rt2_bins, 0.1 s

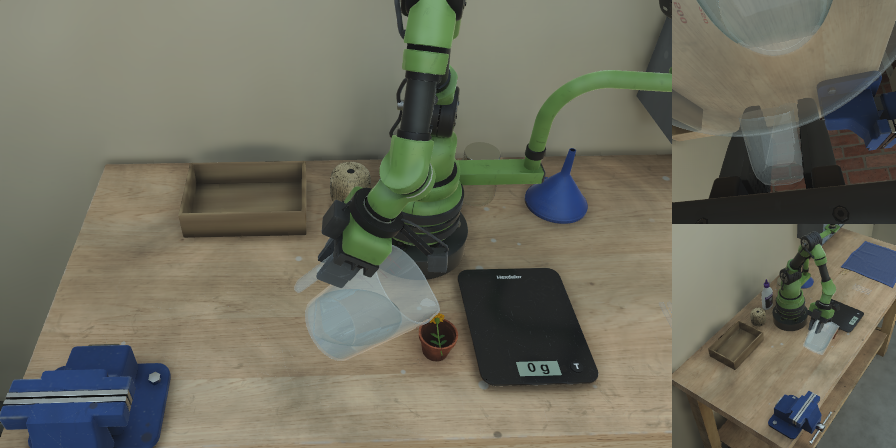R 221 -149 180, -3 -47 -88, 100 -7 0, 22. Camera 775 -168 775, -73 3 -68, 3 100 0

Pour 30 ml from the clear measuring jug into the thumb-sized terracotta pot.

0 128 128 128 126 128 128 254
